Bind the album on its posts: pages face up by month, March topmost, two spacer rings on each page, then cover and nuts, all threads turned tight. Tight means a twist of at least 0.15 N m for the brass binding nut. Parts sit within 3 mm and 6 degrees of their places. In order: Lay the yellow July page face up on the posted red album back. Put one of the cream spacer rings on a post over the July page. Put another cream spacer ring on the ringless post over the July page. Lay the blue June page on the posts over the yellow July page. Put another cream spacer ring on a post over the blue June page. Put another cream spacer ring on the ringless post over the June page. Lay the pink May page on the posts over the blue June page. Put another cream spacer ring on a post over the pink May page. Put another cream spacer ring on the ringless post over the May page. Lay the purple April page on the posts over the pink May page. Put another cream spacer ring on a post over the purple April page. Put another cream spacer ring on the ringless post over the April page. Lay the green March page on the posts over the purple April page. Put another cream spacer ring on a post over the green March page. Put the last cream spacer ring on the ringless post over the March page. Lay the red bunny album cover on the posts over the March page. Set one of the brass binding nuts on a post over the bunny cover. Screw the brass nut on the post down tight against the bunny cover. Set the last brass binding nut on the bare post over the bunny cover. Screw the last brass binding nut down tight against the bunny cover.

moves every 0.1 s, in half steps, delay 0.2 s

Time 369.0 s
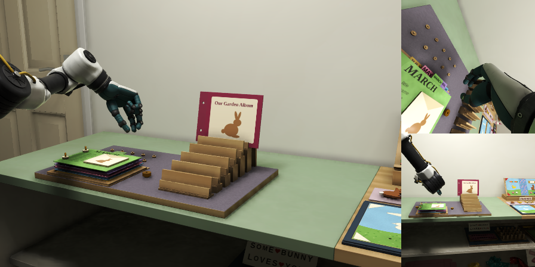C513 R456567562550579464548510587020t515529625i524563626m506565625r490540566l479539559e394532486

R605474530460490447500t501509497i499495498m500495498r500501498l500501499
R595478527464490452500t500503499i500498499m500499499r499500500l500500501
R580482524469490458500t500506499i499497500m500497500r500500498l500500499
R564486519474492465500t500508498i499497499m500496499r500500497l500500497
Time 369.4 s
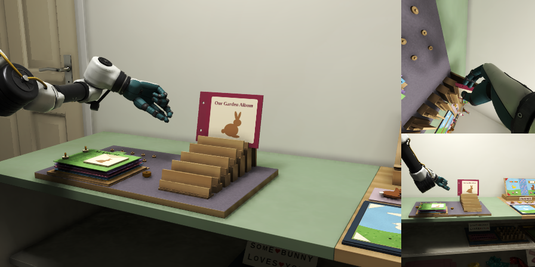C513 R481561568576541449548518586008t516536623i523558624m506560624r490541565l479539559e393532504

R546490512481492475500i499496499l501500497
R527492508488494483500t499494502i501504501m500503501r500500502l500500502
R515494504r500500502l500500502
R504496501498498496500l500500502
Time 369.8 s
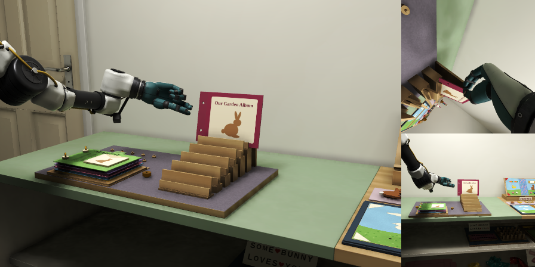C513 R491559571583520448548521585000t516543621i523556623m506556623r490540562l479539556e394528513

Rr500500501l500500501
hold
hold
hold
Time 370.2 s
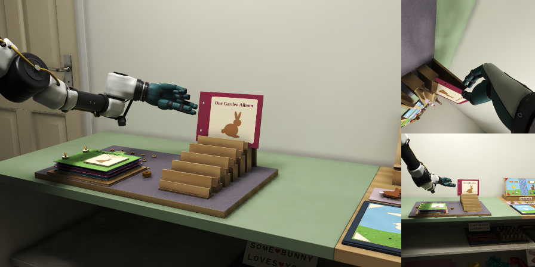C513 R492558571584517449548521585013t515533625i524561625m506561625r490540565l479539559e394528514

R497494498
R498492496
hold
R498494496
hold
